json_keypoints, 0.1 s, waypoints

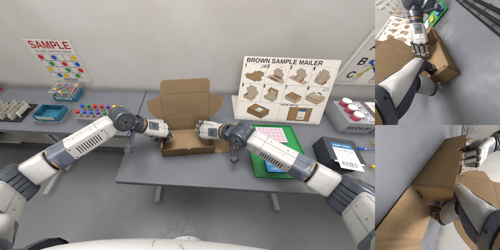R 590 -58 21, 73 2 -69, -6 100 -4, 30, tips 16 23 124, 21 70 125, 4 67 125, -12 67 122, -27 67 109. L 511 138 38, 20 0 -98, -20 98 -4, 4, tips 15 -39 123, 22 -57 123, 6 -58 123, -10 -43 56, -22 -42 51. Base. Head 3 50. Camera 125 5 619, 64 4 -77, 6 -100 0
{"right": {"points": [503.5, -60.2, 103.4, 592.1, -83.0, 21.8, 588.9, -33.0, 19.7], "thumb": [15.5, 23.3, 124.1], "index": [20.7, 70.3, 124.7], "middle": [4.1, 66.5, 125.1], "ring": [-12.5, 66.6, 121.5], "little": [-27.5, 66.7, 108.8]}, "left": {"points": [486.6, 138.4, 155.4, 508.2, 149.6, 37.3, 512.9, 126.4, 38.3], "thumb": [14.8, -39.0, 122.7], "index": [22.5, -57.2, 123.1], "middle": [6.4, -58.0, 122.5], "ring": [-10.0, -42.7, 55.6], "little": [-21.8, -41.7, 51.2]}, "base": [0.0, 0.0, 0.000], "head": [0.061, 0.878]}

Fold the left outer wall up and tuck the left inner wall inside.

{"right": {"points": [493.8, -65.8, 113.4, 582.6, -91.8, 31.9, 579.0, -35.4, 29.6], "thumb": [15.5, 21.3, 124.1], "index": [20.6, 70.3, 125.2], "middle": [4.1, 69.4, 125.0], "ring": [-12.5, 70.6, 122.0], "little": [-27.9, 72.6, 108.8]}, "left": {"points": [490.6, 129.9, 148.6, 508.1, 147.2, 30.7, 512.0, 127.6, 30.1], "thumb": [20.8, -60.4, 113.5], "index": [21.6, -49.6, 120.3], "middle": [5.5, -44.7, 116.1], "ring": [-10.5, -42.2, 55.9], "little": [-21.2, -41.0, 52.0]}, "base": [0.0, -0.5, 0.000], "head": [0.064, 0.877]}
